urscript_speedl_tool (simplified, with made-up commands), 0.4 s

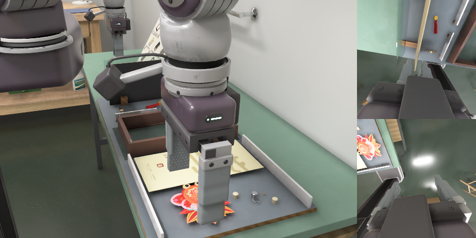R 18 249 339, 0 100 0, 33 0 -94, 94. L -209 321 1188, 0 100 0, 33 0 -94, 26. Base. Camera 524, 0 44 90, 100 0 0

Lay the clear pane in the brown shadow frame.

right: speedl(in_tool([0.000, 0.000, 0.000, 0.00, 0.00, 0.00]), a=5)
right: rq_move(0)
left: speedl(in_tool([0.021, -0.015, -0.002, 0.00, 0.00, 0.00]), a=5)
left: rq_move(185)
set_base([0.000, 0.000, 0.000])
